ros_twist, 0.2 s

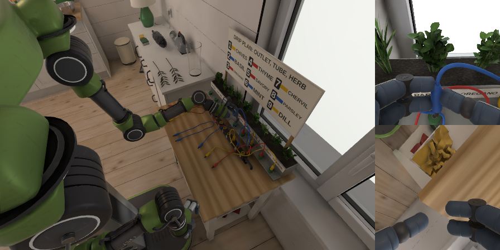R 271 -211 841, 44 22 -87, 52 73 45, 18, tips 0 -18 129, 12 17 130, -12 17 131. L 684 145 891, 87 -4 -49, -8 -99 -7, 4, tips 0 11 126, 12 -11 130, -12 -11 130. Base. Camera 243 -390 1608, 18 62 -77, 92 -38 -9

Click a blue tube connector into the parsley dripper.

right_twist: {linear: {x: 0.000, y: 0.000, z: 0.000}, angular: {x: 0.00, y: 0.00, z: 0.00}}
right_gripper: {position: 0.018}
right_thumb: {thumb_x: 0.000, thumb_y: 0.000, thumb_z: 0.000}
right_index: {index_x: 0.000, index_y: 0.000, index_z: 0.000}
right_middle: {middle_x: 0.000, middle_y: 0.000, middle_z: 0.000}
left_twist: {linear: {x: 0.016, y: 0.003, z: -0.081}, angular: {x: 0.01, y: -0.95, z: 0.05}}
left_gripper: {position: 0.000}
left_thumb: {thumb_x: 0.000, thumb_y: 0.000, thumb_z: 0.000}
left_index: {index_x: 0.000, index_y: 0.000, index_z: 0.000}
left_middle: {middle_x: 0.000, middle_y: 0.000, middle_z: 0.000}
cmd_vel: {linear: {x: 0.000, y: 0.000}, angular: {z: 0.00}}
